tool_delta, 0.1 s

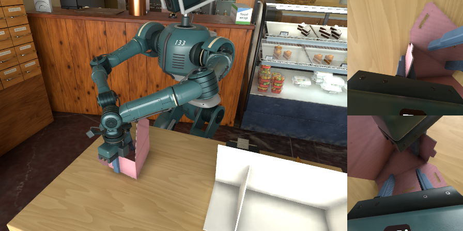R -169 577 702, 36 73 -58, -87 4 -49, 57. L -173 588 617, 1 100 0, 49 0 87, 2. Base. Camera 602, 2 51 86, 100 -4 0

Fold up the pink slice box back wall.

R488506464490486525460 L500499504501501500503
